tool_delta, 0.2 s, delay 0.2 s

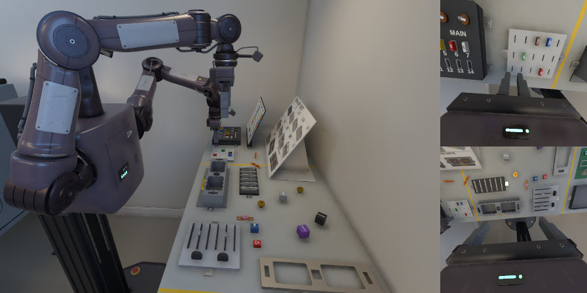R 15 181 652, 0 100 0, -9 0 -100, 110. L -28 467 1066, 0 100 1, -8 1 -100, 14. Base. Camera 536, -1 43 90, 100 2 0

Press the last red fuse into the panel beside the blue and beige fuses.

R500500500 L498572516499500500500 B500500500
